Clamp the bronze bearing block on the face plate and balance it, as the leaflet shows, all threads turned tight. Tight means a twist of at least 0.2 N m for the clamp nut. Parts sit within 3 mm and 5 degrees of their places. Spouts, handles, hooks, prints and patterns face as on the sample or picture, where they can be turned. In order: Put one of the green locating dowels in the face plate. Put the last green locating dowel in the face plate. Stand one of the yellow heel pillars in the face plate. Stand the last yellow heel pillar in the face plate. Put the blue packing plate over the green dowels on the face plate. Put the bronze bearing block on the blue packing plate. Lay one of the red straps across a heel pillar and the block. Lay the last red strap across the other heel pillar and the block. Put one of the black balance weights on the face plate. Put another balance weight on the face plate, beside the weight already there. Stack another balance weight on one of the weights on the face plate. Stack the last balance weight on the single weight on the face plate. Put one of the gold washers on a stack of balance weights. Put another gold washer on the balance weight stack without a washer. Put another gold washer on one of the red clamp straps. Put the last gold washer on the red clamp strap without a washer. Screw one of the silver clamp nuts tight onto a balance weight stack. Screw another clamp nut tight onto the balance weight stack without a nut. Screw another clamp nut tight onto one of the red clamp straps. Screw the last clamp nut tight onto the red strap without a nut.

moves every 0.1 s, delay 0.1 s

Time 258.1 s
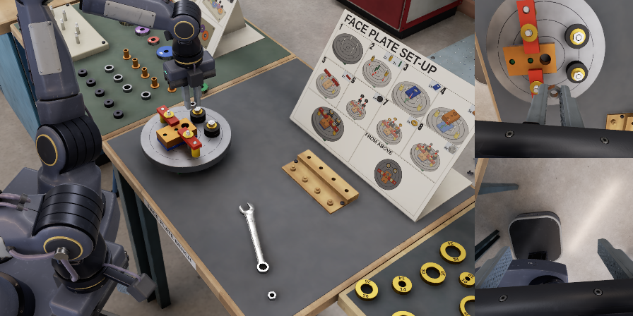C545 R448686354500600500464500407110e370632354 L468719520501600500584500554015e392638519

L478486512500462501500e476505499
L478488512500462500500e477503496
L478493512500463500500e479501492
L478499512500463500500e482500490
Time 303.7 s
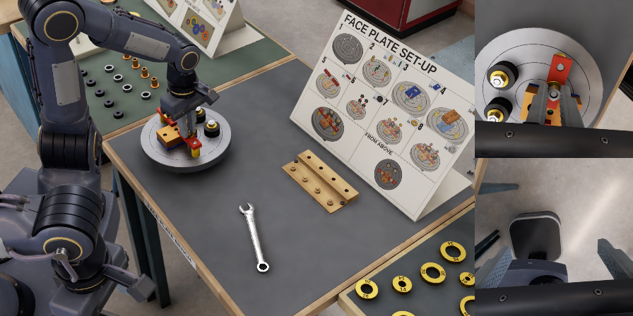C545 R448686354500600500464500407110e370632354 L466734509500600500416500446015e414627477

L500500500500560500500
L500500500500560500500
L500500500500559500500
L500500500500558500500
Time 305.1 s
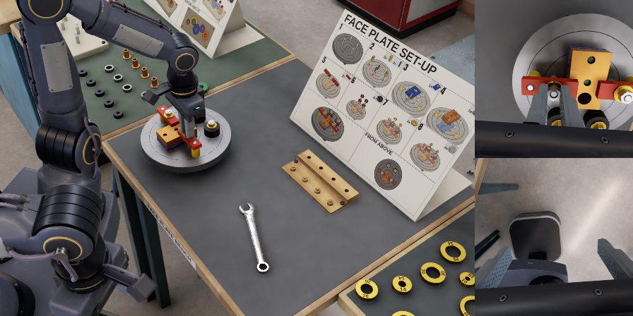C545 R448686354500600500464500407110e370632354 L466734509500600500445500584015e409627488

hold
L499500501
L499500501500499500500
L499500500500490500500
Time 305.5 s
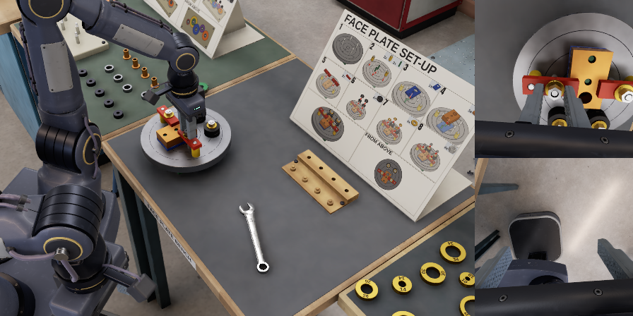C545 R448686354500600500464500407110e370632354 L467734509500600500446500584026e409627488

L499500500500478500500e501500499
L499499500500461500500
L499499500500449500500
L499499500500444500500e506499488
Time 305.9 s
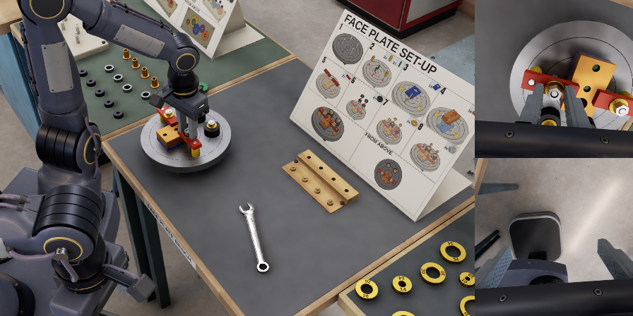C545 R448686354500600500464500407110e370632354 L467734509500600500422500563026e409627487

L499500500500443500500
L499500500500441500500
L499500500500442500500
L499499500500443500500
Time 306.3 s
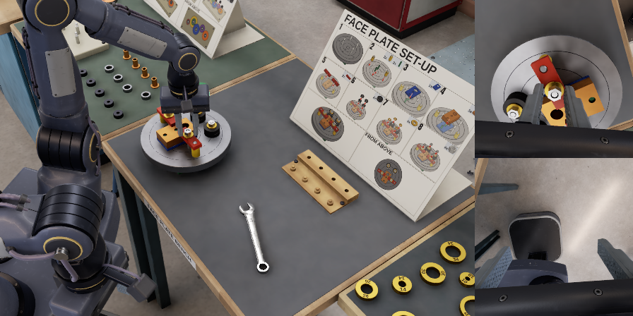C545 R448686354500600500464500407110e370632354 L467734509500600500401500484026e413627481

L499499501500442500500
L499499501500442500500
L499499500500442500500
L499500500500443499500
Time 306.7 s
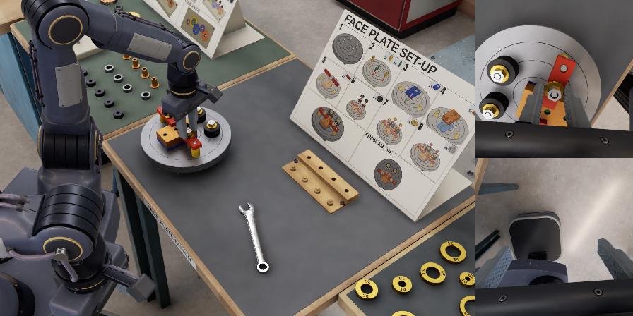C545 R448686354500600500464500407110e370632354 L467734510500600500446500416026e420628469

L499500500500441499500
L499499500500442500500
L499499500500443500500
L499500501500443500500
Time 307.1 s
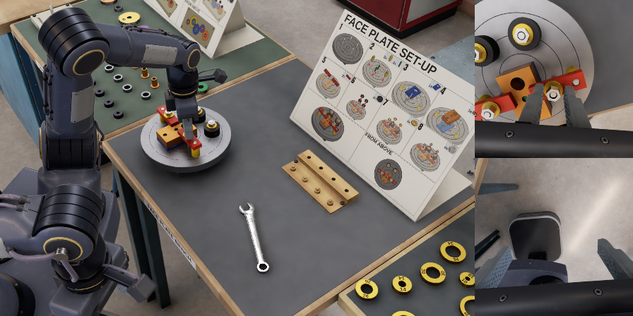C545 R448686354500600500464500407110e370632354 L467734509500600500528500404026e430634454

L498500501499442500500
L499499500499443499500
L499499500500444499500
L499500500500456500500
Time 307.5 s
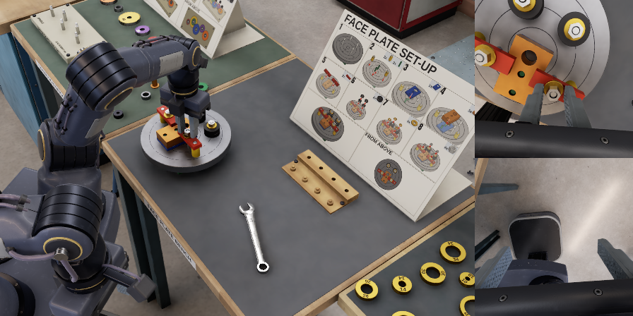C545 R448686354500600500464500407110e370632354 L467734509500600500594500466026e444646441

L499500501500468500474
L499499501500484500500
hold
hold
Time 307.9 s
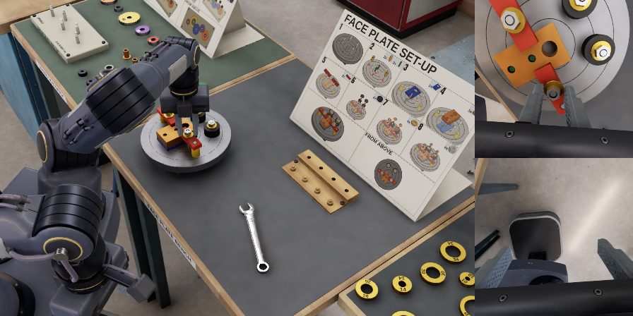C545 R448686354500600500464500407110e370632354 L467734509500600500600500505024e448650438

hold
L500500500500500500500
L500500500500502500500
L500500500500511500500
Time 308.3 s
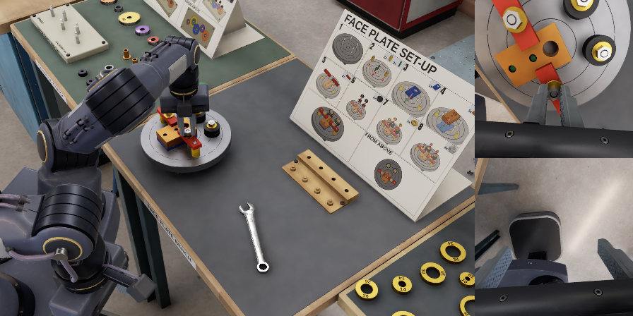C545 R448686354500600500464500407110e370632354 L466734509500600500600500505015e448650438

L500500500500522500500e492490507
L500500500500538500500
L500500500500551500500
L500500500499558500500e472474524
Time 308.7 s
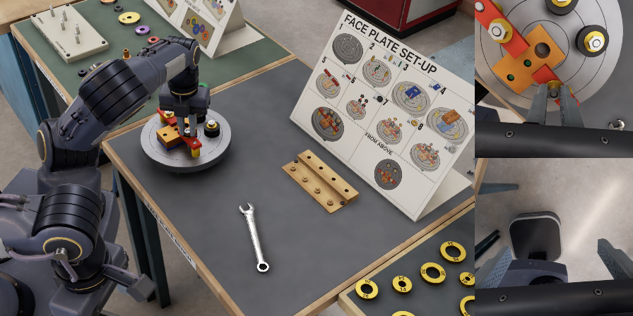C545 R448686354500600500464500407110e370632354 L466734509500600500597500474015e444646441

L500500500499560500500
L500500500500559500500
L500500500500560500500
L500500500499559500500
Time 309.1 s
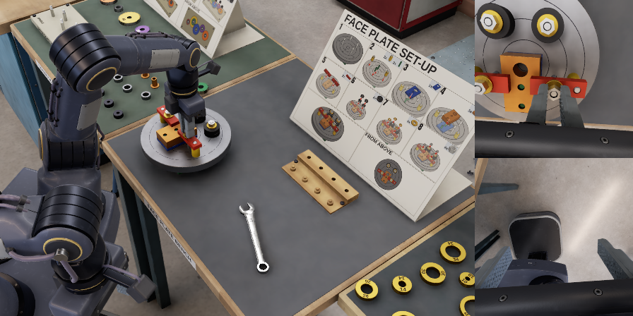C545 R448686354500600500464500407110e370632354 L466734509500600501546501411015e432635452

L500500500499560500500
L500500500500559500500
L500500500500558500500
L500500500500560500500
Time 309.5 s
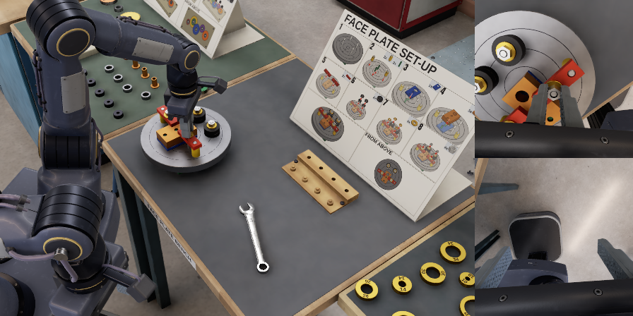C545 R448686354500600500464500407110e370632354 L466734509500600501454500411015e418628470

L500500500499559500500
L500500500499559500500
L500500500500559500500
L500500500500559500500
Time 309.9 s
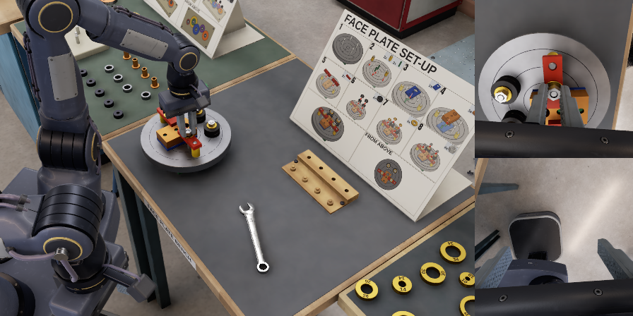C545 R448686354500600500464500407110e370632354 L466734509500600500406500465015e413627479

L500500500500559500500
L500500500500559500500
L500500500500557500500
L500500500500547500500
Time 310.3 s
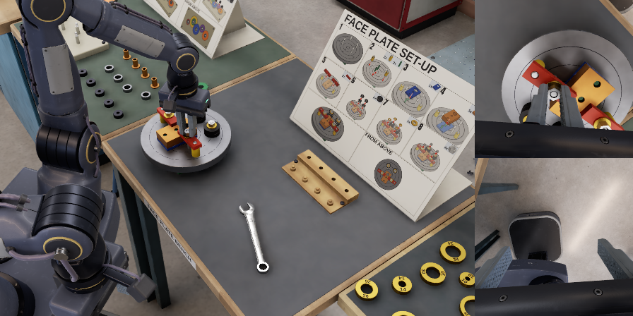C545 R448686354500600500464500407110e370632354 L466734509500600500417500555015e409627487

L500500500500533500500
L500500500500518500500
hold
hold
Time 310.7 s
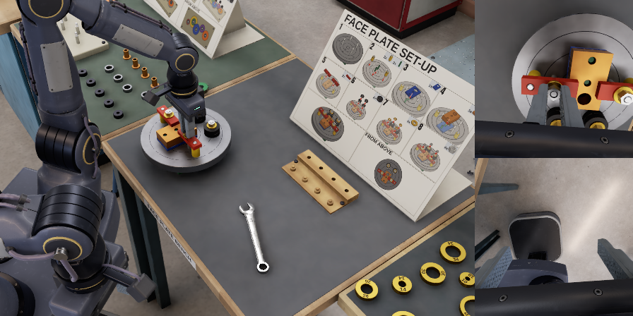C545 R448686354500600500464500407110e370632354 L466734509500600500446500584015e409627488

hold
L500500500500500500511
hold
hold
hold
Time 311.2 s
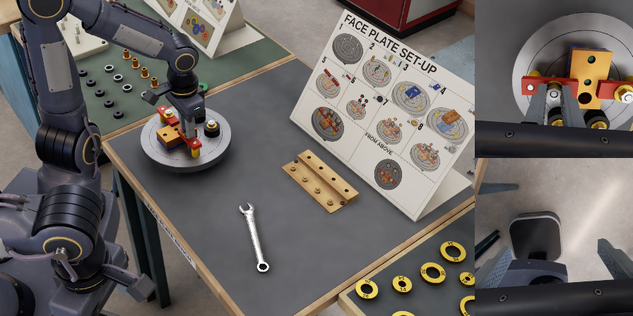C545 R448686354500600500464500407110e370632354 L467734509500600500446500584026e409627488

L499499501500494500500
L499499500500484500500
L499500500500470500500e501500498
L498500500500455500500
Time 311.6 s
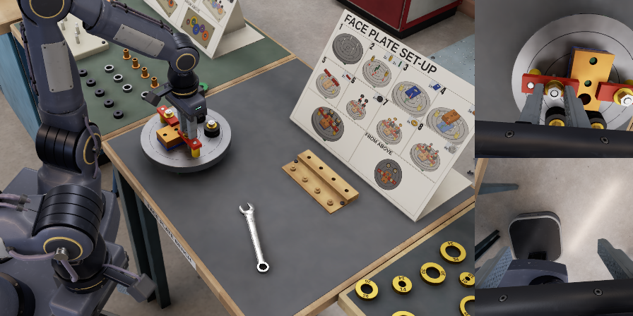C545 R448686354500600500464500407110e370632354 L467734509500600500438500578026e409627488

L498499500500445500500
L499499500500443500500e507499487
L500500500500442500500
L499500501500442500500
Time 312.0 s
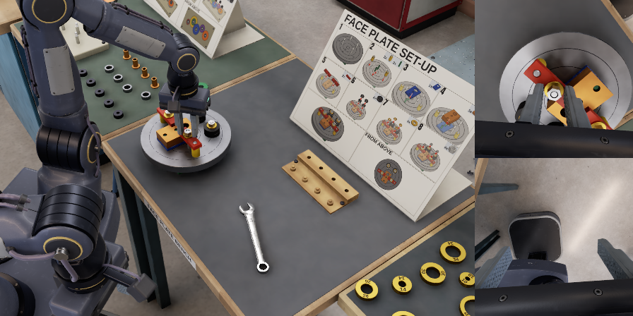C545 R448686354500600500464500407110e370632354 L467734509500600500400500506026e412627482

L499499501500443500500
L499499500500442500500
L499499500500442499500
L499500500500441500500
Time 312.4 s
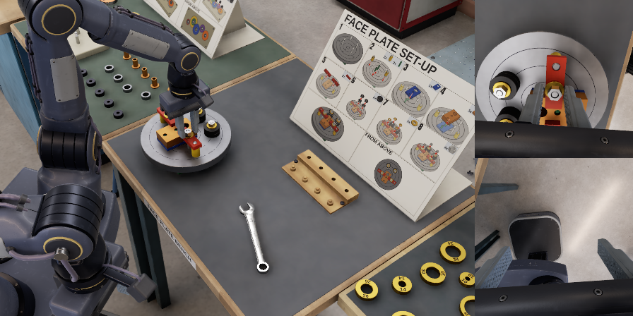C545 R448686354500600500464500407110e370632354 L467734509500600500429500429026e418628471

L499500500500442500500
L499499500500442500500
L499499500500442499500
L499499500500443499500
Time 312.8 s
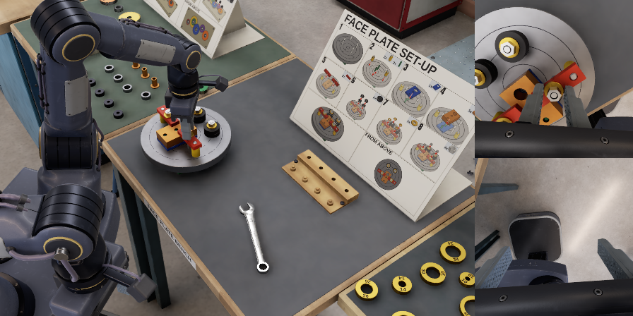C545 R448686354500600500464500407110e370632354 L467734509500600500497500400026e425631460

L499500501499442500500
L499500501499443500500
L499500500500443500500
L498499500500442500500
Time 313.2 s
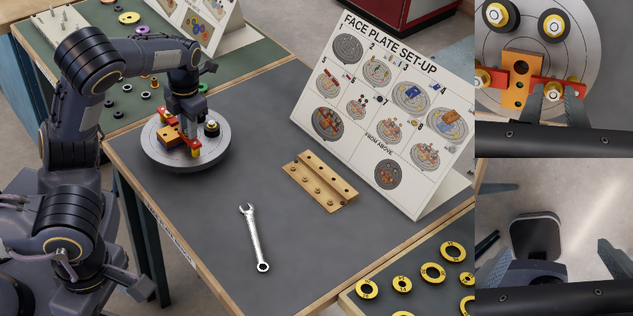C545 R448686354500600500464500407110e370632354 L467734509500600500579500439026e440642445

L499499500500450500500
L499500501500461500500
L499500501500476499474
L499499501500490499500
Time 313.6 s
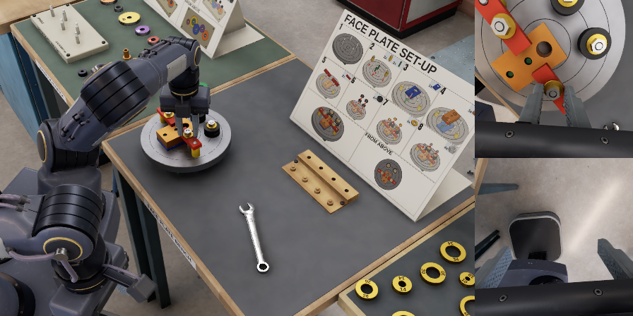C545 R448686354500600500464500407110e370632354 L467734509500600500600500500026e447649439

L499499500
L500500500500500500500
hold
hold
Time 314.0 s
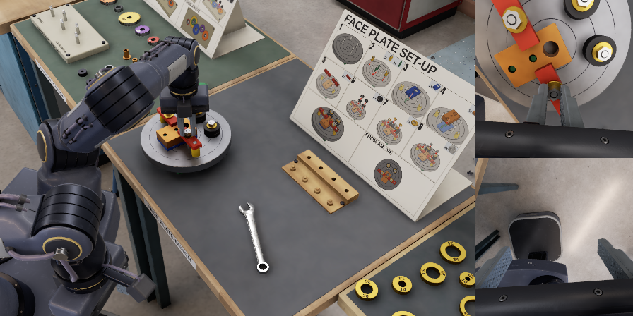C545 R448686354500600500464500407110e370632354 L466734509500600500600500505015e447650438

L500500500500506500500
L500500500500516500500e494494504
L500500500500531500500
L500500500500546500500
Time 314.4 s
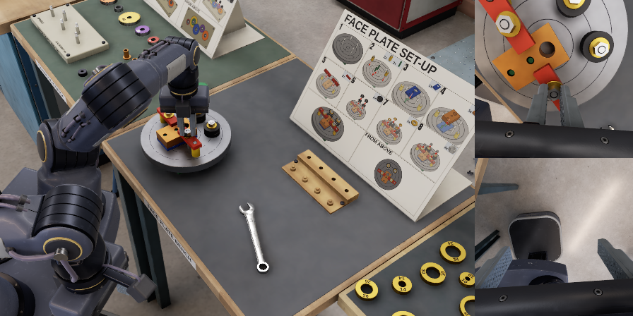C545 R448686354500600500464500407110e370632354 L466734509500600500600500490015e446648439

L500500500500555500500
L500500500500559500500e472474526
L500500500500560500500
L500500500500561500500
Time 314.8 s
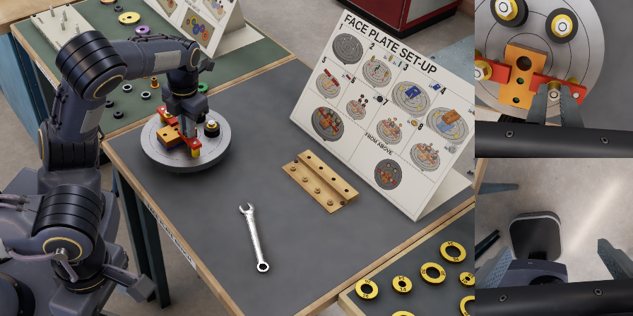C545 R448686354500600500464500407110e370632354 L466734509500600500556500417015e433636451

L500500500500560500500
L500500500500560500500
L500499500500559500500
L500499500500560500500
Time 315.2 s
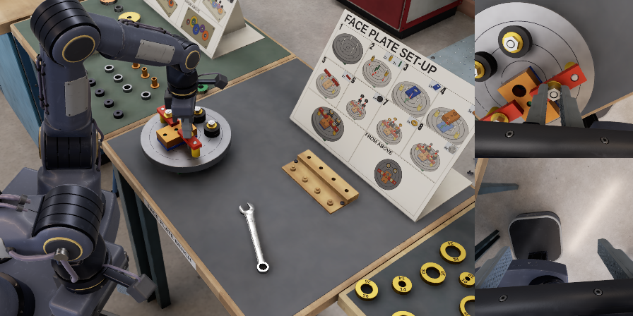C545 R448686354500600500464500407110e370632354 L466734509500600500474501403015e422629465

L500499500500560500500
L500499500500559500500
L500499500500559500500
L500499500500559500500
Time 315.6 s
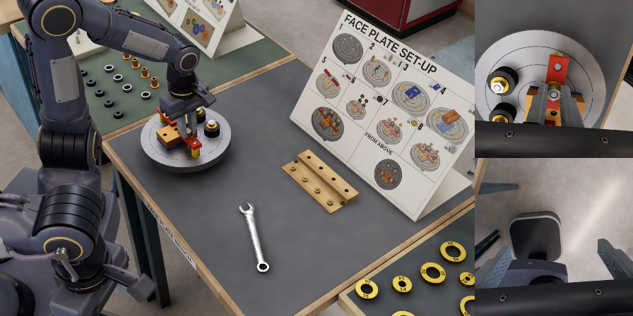C545 R448686354500600500464500407110e370632354 L466735509500600500415500447015e415627475

L500500500500558500500
L500500500500558500500
L500500500500559500500
L500500500500558500500
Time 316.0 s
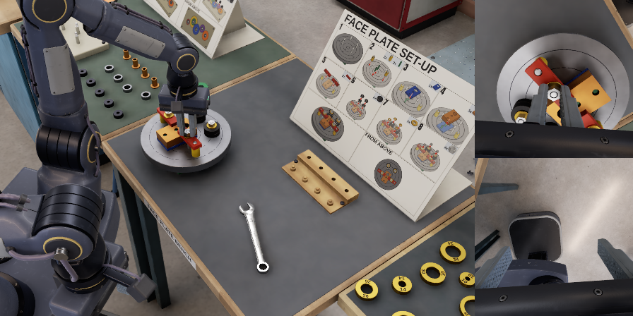C545 R448686354500600500464500407110e370632354 L466735509500600500407500537015e410627486

L500500500500553500500
L500499500500540500500
L500499500500524500500
L500499500500511500500
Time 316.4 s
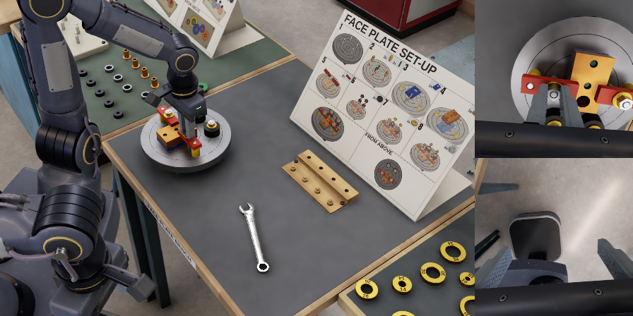C545 R448686354500600500464500407110e370632354 L466735509500600500441500581015e409627488

hold
hold
L500499500500500500511
hold
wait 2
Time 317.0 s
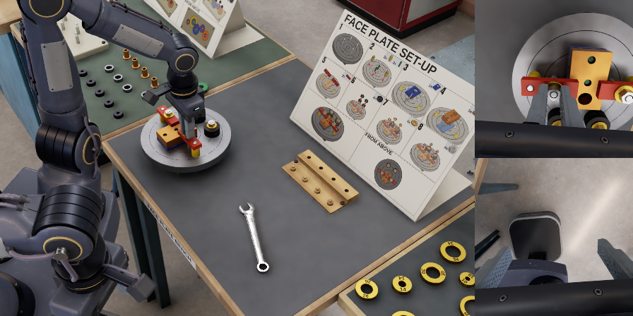C545 R448686354500600500464500407110e370632354 L466735509500600500446500584017e409627489

hold
hold
L499500501500498500500
L499500500500489500500
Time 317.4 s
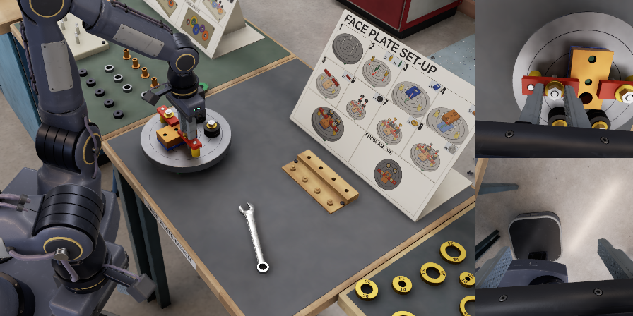C545 R448686354500600500464500407110e370632354 L467734509500600500446500584026e409627489

L499500500500478500500e501500499
L499499500500462500500
L499499500500449500500
L499499500500443500500e506499488
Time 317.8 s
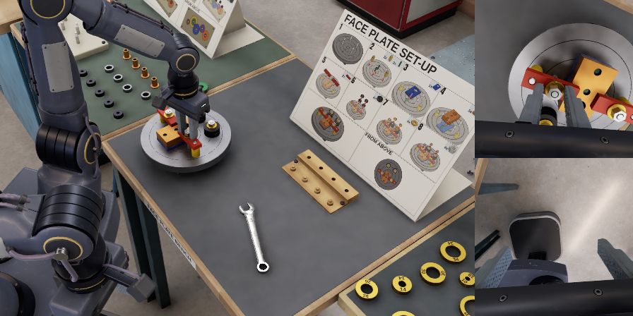C545 R448686354500600500464500407110e370632354 L467735509500600500417500555026e409627488

L499500500500442500500
L499500500500442500500
L499500501500441500500
L499499500500441500500e512502477
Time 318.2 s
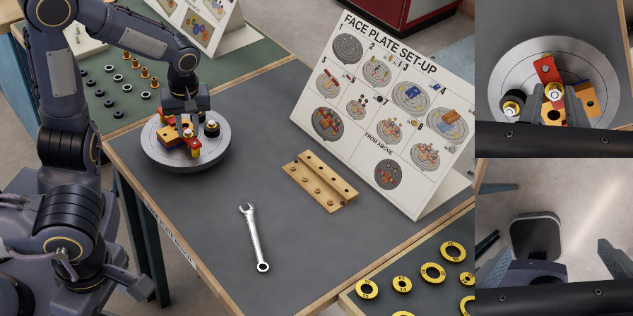C545 R448686354500600500464500407110e370632354 L467735509500600500403500475026e413627481

L499499500500441500500
L499499500500443500500
L499499500500442500500
L499500500500441500500
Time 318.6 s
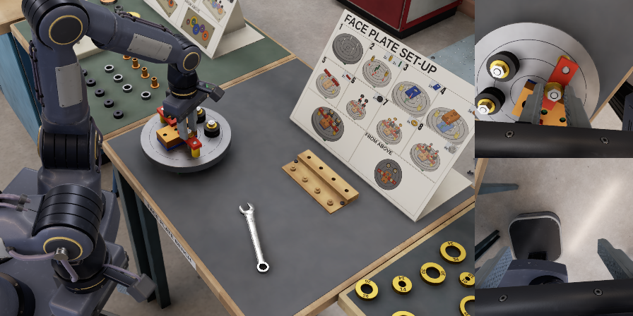C545 R448686354500600500464500407110e370632354 L467735509500600500465500406026e421629467

L499500501500443499500
L499499501500442499500
L499499500500442500500
L499499500500442500500
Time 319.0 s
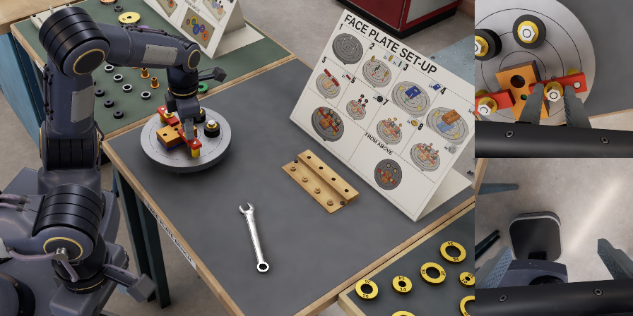C545 R448686354500600500464500407110e370632354 L467734509500600500538500407026e428633456

L499500500500443500500
L498500501500442499500
L499500501500443499500e529527477
L499499500499456500500
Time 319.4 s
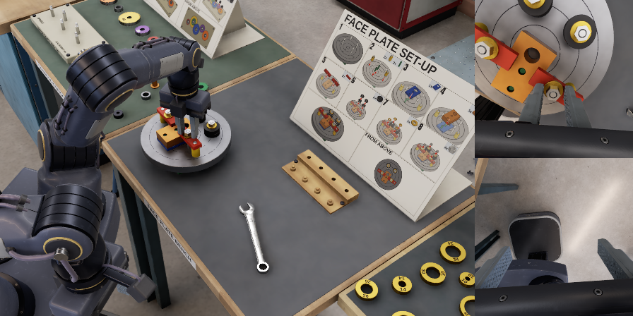C545 R448686354500600500464500407110e370632354 L467735509500600501597500476026e443645441

L499499500499469500474
L499499501500483500500
L499500501
hold
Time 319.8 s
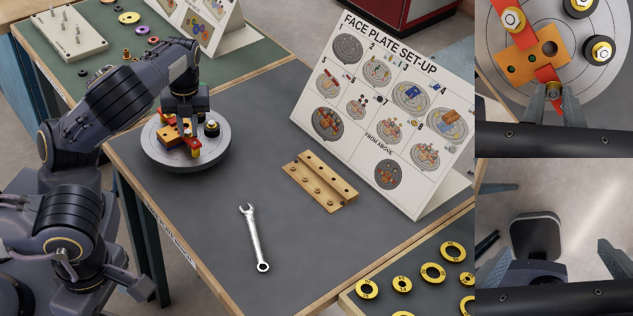C545 R448686354500600500464500407110e370632354 L466734509500600500600500506015e447649439

hold
hold
L500500500500503499500
L500500500500512499500
L500500500500523499500
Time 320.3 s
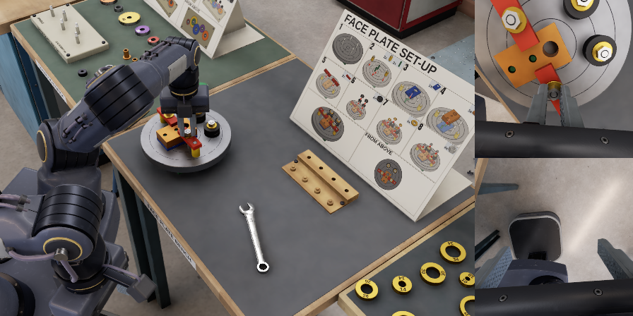C545 R448686354500600500464500407110e370632354 L466734509500600500600500499015e446648439

L500500500500540500500e482482514
L500500500500553500500
L500500500500560500500
L500500500499562500500
